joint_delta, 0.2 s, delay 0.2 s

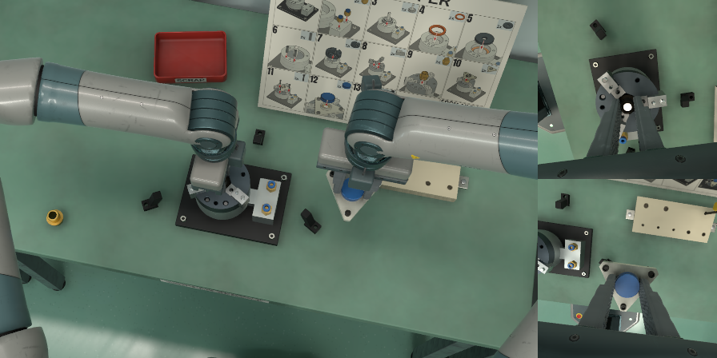R joints 120 32 -118 121 -72 69 83, 502 -137 202, 0 0 -100, -8 -100 0, 37. L joints 100 27 -106 116 93 -76 -8, 517 82 114, 0 0 -100, 100 -8 0, 20. Torso joints 680. Base. Camera 119 -40 1328, 32 3 -95, 13 -99 1

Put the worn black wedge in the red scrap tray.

R500500500500500500500464 L515502512501520488496480 B500500500
